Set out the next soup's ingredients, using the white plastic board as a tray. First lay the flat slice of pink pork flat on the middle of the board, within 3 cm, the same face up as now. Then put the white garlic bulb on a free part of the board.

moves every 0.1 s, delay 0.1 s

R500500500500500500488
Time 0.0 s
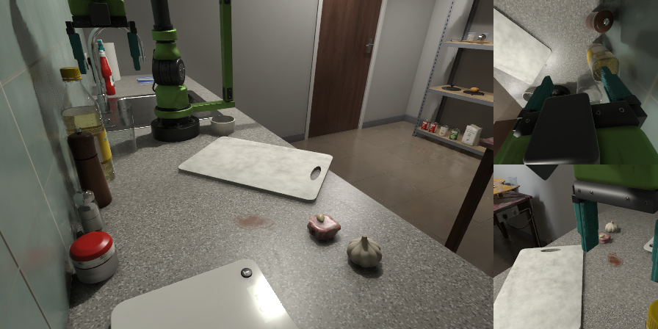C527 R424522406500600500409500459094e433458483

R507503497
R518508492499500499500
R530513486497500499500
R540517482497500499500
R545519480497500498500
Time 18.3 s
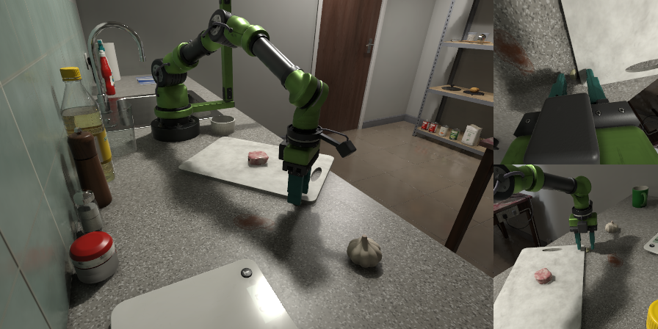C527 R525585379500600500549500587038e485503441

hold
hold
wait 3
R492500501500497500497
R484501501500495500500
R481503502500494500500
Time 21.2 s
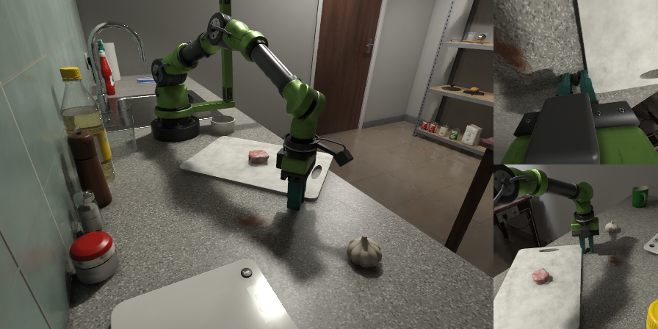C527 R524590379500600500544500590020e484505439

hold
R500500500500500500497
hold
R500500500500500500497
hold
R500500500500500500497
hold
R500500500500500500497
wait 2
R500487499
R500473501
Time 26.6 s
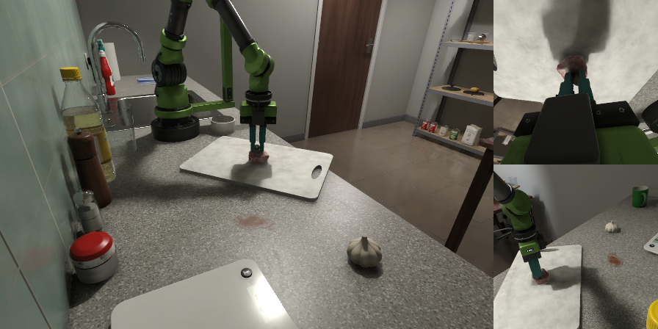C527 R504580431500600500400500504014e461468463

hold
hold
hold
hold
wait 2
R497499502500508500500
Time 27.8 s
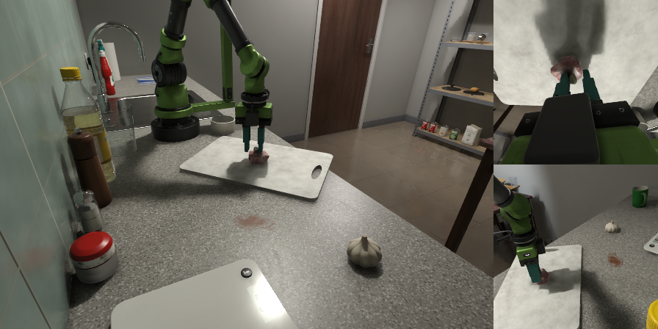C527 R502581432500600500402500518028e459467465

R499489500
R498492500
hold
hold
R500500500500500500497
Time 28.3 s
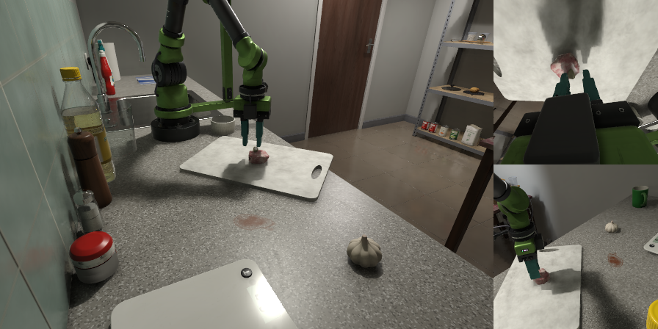C527 R501576432500600500402500518028e457465467

hold
hold
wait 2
R500500500500500500497
hold
R500500500500500500497
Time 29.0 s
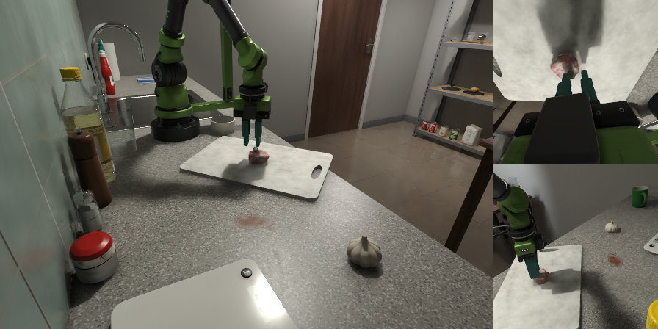C527 R501576432500600500402500518022e457465467

hold
R500500500500500500497
hold
R500500500500500500497
hold
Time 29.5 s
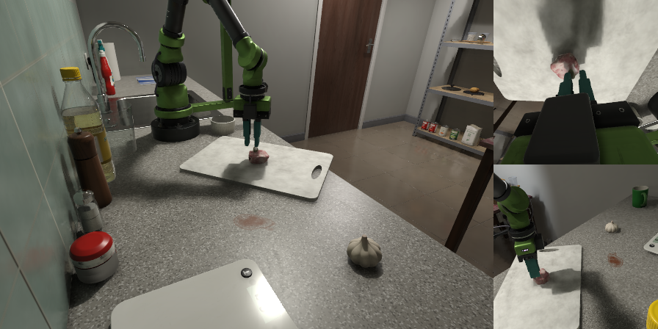C527 R501576432500600500402500518016e457465467

R500500500500500500497
hold
R500500500500500500497
hold
R500500500500500500497
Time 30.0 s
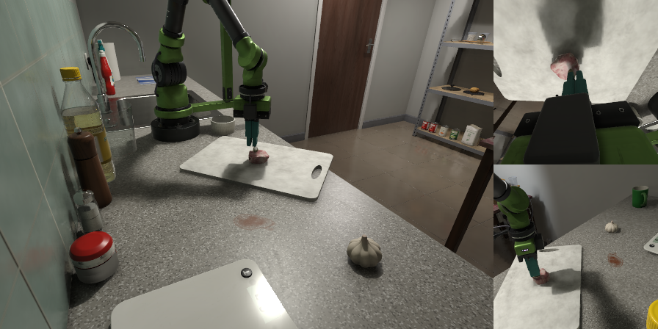C527 R501576432500600500402500518004e457465467

hold
R500504500
R500507500
R500507500
R500504500
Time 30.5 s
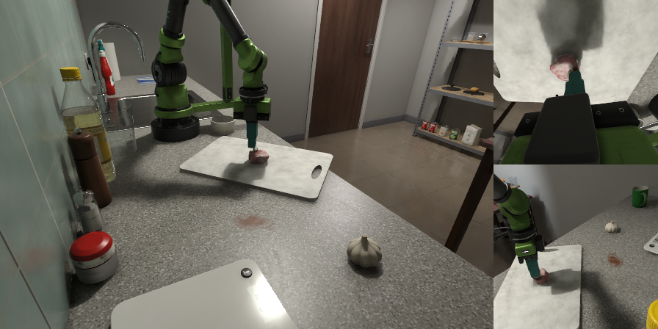C527 R501578432500600500402500518000e457466466

R503502499
R505502499
R507501499
R507500499
R507499499
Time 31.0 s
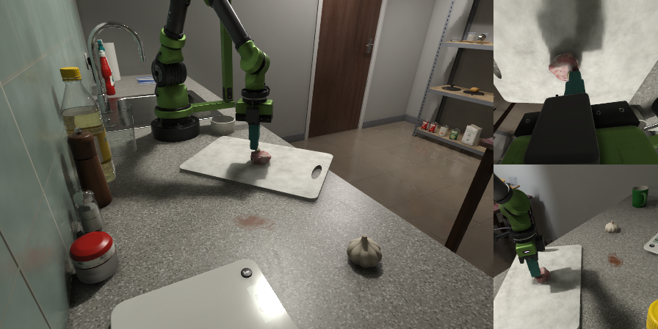C527 R503579431501600500402501518000e459466466

R507499499
R506500499
R506500499
R507500499
R507501499
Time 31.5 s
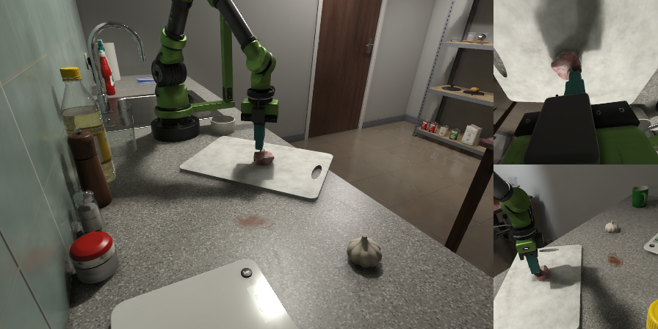C527 R506578431500600500402500518000e461467465

R507501498
R506501498
R504499499
R502496500500500500530
R498493501
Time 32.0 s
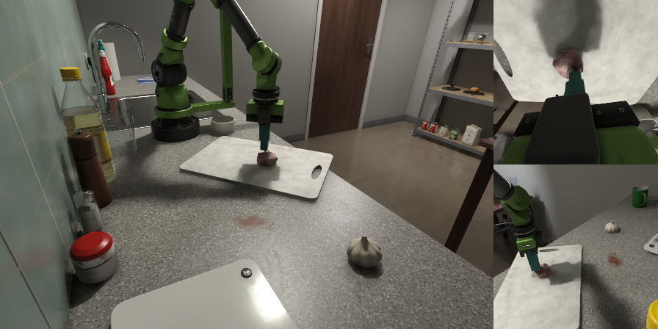C527 R509578430500600500402500518000e462468464

R495492501
R496495501
R498498500
hold
hold
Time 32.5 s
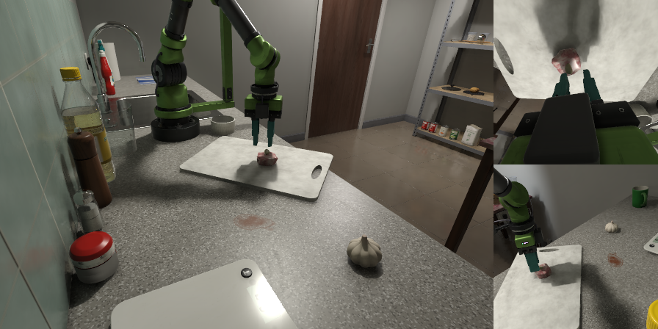C527 R508576430500600500402500518030e461467465

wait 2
R504502496
R507505493
R507507493
R505509495
R503509497
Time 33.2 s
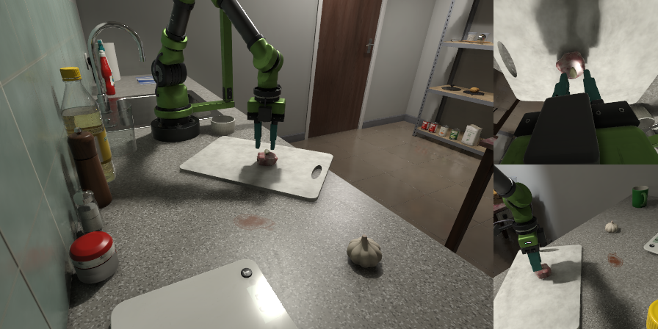C527 R510577428500600500402500518030e463469463

R501509499
R500506500
hold
hold
hold
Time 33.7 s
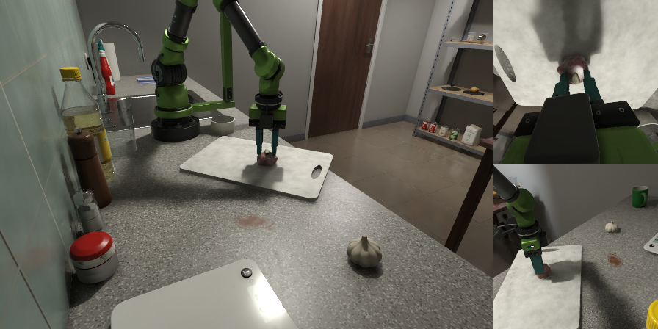C527 R511581427500600500402500518030e465471461

R496500501
R492500501
R492500501
R493500501
R494500501
R496500501
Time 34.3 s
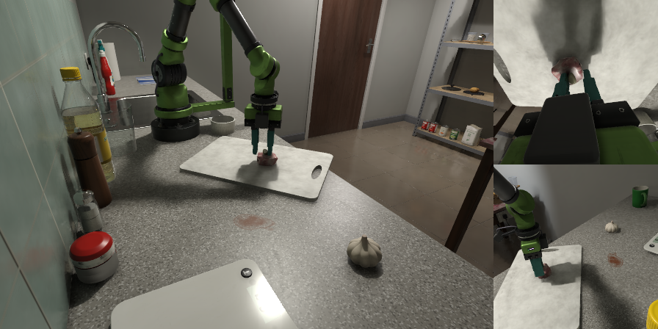C527 R508581428500600500402500518030e463469462

R502501500
R508501498
R509500498
R507499499
R505498499
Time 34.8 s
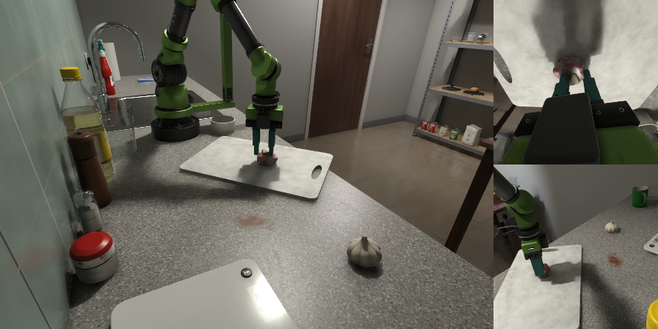C527 R509581428500600500402500518030e464470462

R504497499
R504496500
R505496500
R505497499
R504498499
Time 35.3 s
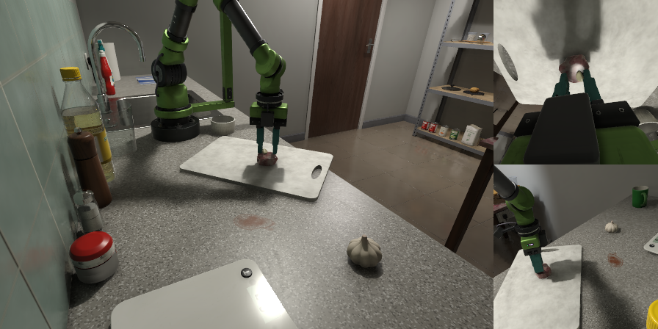C527 R512580427500600500402500518030e465470462

R504498499e500501497
R504498499e500501497
R504499499e501502498
R505499500
R504500499
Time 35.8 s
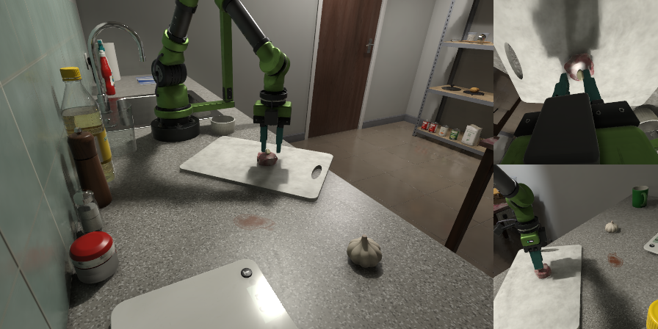C527 R514579427500600500402500518030e465471461

R504500499
R501497500
R499495500
R496496500
R495498501
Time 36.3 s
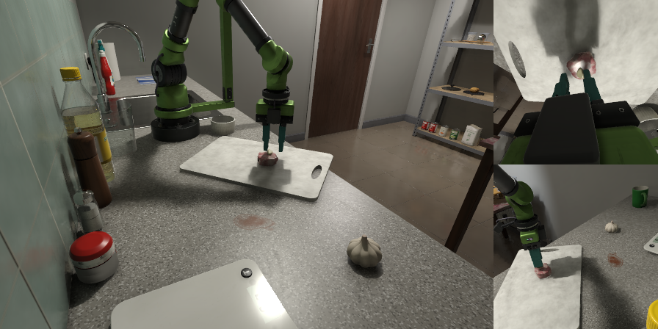C527 R515577427500600500402500518030e465471461

R496499501
hold
hold
hold
R501499500503504500503
R501497500506507499500
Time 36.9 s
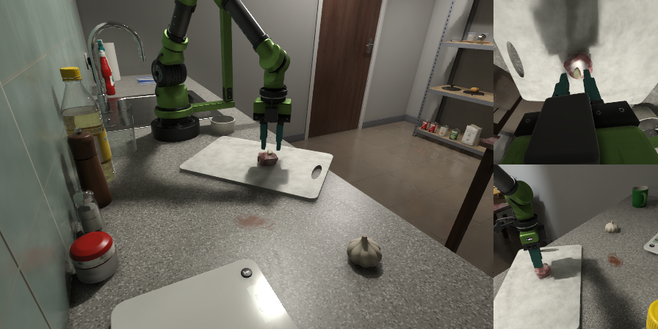C527 R514577427500600500402500518030e464470462

R500497501509510498500
R500497501511513497500
R501496500512514496500
R501496500511514495500
R501497500511514494500
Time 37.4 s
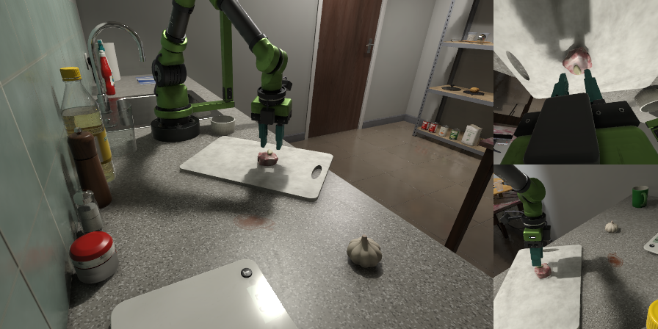C527 R514575427507598516407500538033e463471457

R501497501511514494500
R501497500511514494500
R501497500510514493500
R500497500510514492500
R500498500509513492500
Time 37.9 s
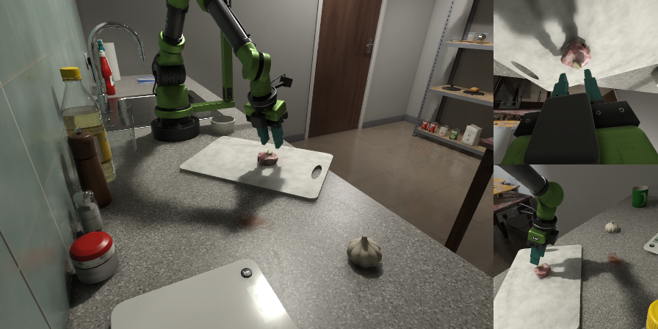C527 R515573427525592532421500561033e458472452

R500498500509513492500
R500498500509514491500
R500499499508514491500
R500499499507514491500
R500499500507514490500
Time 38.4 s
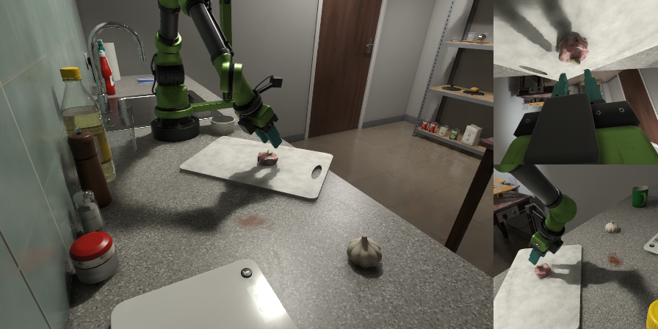C527 R515572427548580537439500580033e451472449

R500499500506514489500
R500500500506514489500
R499500499505514489500
R500500499504514489500
R500501499504514489500
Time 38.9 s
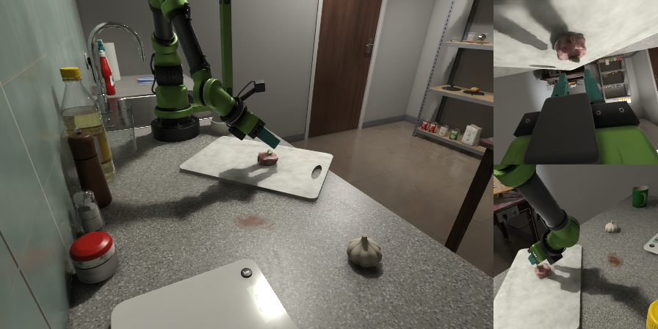C527 R515572427572564529463500593033e444473446

R499501500504513488500
R499501500503513488500
R499501500502514488500
R499502500501514487500
R500502500501514487500
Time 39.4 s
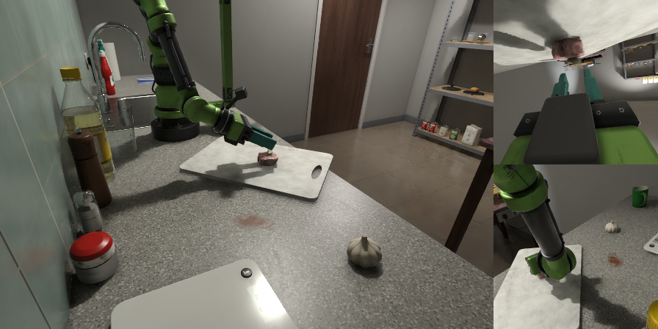C527 R514573427589545511488500599033e437476440

R499502499500514488500
R499502500499514488500
R499503500499513489500
R499506500499508493500
R499509500
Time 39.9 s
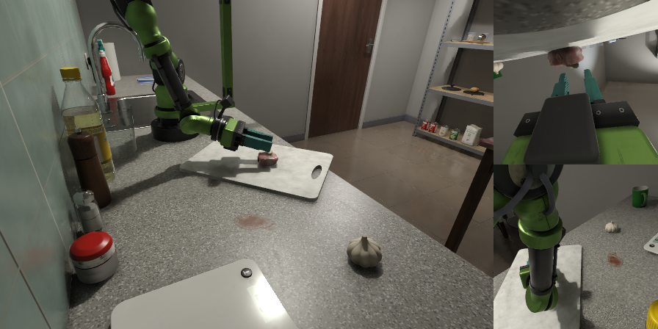C527 R514574427596523486514500599033e433487429

R500510500
R500508500
R500505500
hold
hold
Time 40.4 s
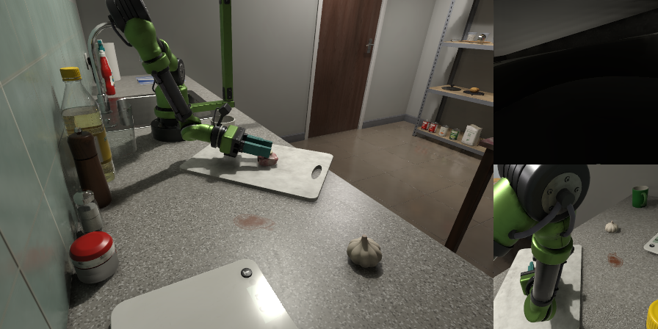C527 R514578427597521484517500599033e433494424

R500500500500500500497
hold
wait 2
R500500500500500500497
hold
R500500500500500500497
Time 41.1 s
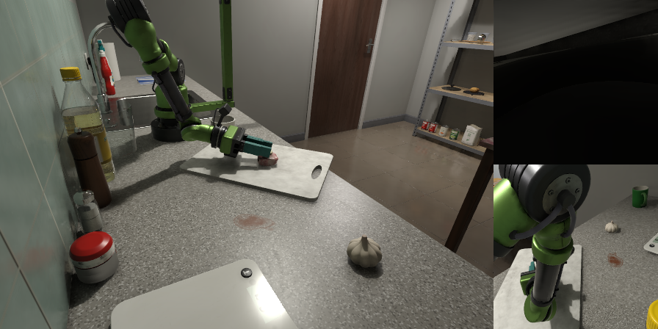C527 R514578427597520484516500599027e433494424

hold
R500500500500500500497
hold
R500500500500500500497
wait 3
R500499500501500504500e501491506
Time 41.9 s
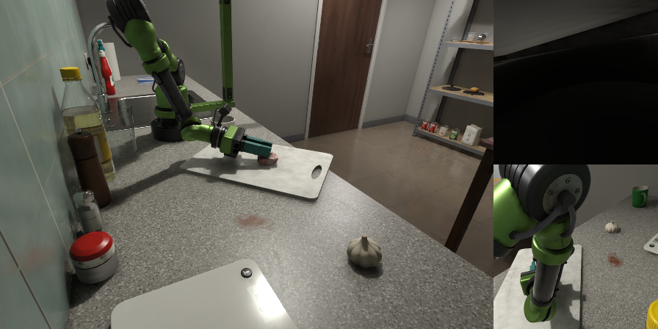C527 R514578427597520484516500599022e433494424

R500498500502500509500
R500498500502500513500
R501498500502500516500
R500498500503500518500
R500498500503500518500
